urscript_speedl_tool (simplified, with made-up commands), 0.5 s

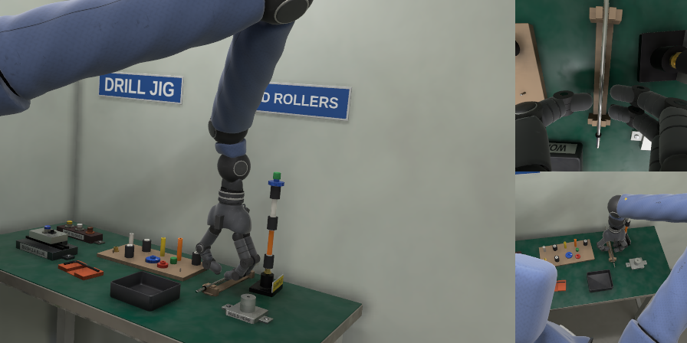R -42 409 1144, 0 100 1, 86 1 -51, 22, tips 0 -23 158, 15 21 160, -15 21 160. Camera 441, 1 13 99, 100 -9 0

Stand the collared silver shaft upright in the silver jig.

speedl(in_tool([-0.001, -0.001, 0.026, 0.00, 0.00, 0.00]), a=5)
rq_move(240)
set_thumb([0.000, 0.015, -0.005])
set_index([0.000, -0.013, -0.003])
set_middle([0.000, -0.013, -0.003])
